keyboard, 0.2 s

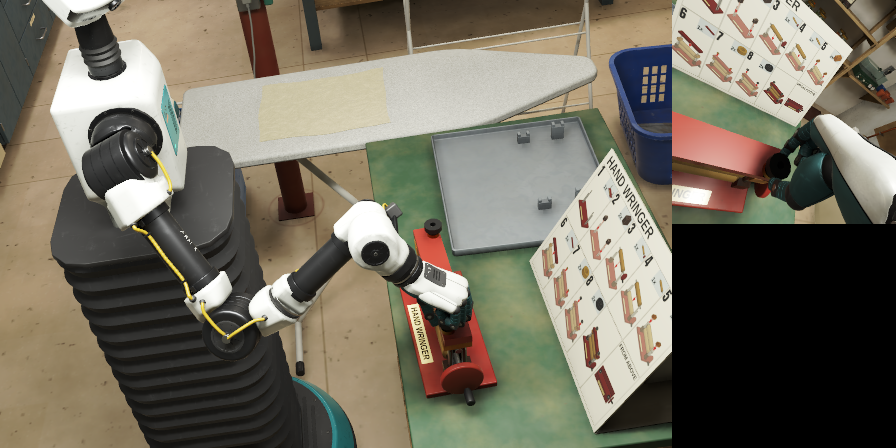R 36 1110 972, -1 100 -1, 99 0 -14, 15, tips 15 27 124, 15 69 125, 6 45 75, -10 41 66, -21 40 60. Base. Camera 1291, -9 66 74, 99 14 0

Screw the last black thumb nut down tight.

> z7 thumb -2 -9 1 index -1 9 1
